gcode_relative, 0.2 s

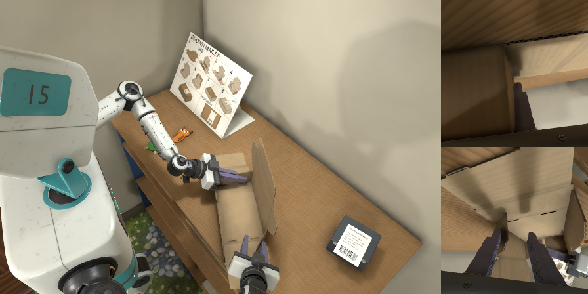R 472 -183 50, 49 66 -57, -68 70 22, 45. L 581 57 32, 83 -33 -45, 36 93 -1, 2. Base. Camera 180 -496 979, 32 58 -75, 87 -49 0

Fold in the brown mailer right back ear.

T1 G91 G1 X-5.3 Y10.2 Z1.8 A-1.1 B4.0 C-6.1 S44.6
T2 G91 G1 X0.0 Y0.0 Z0.0 A0.0 B0.0 C0.0 S0.0
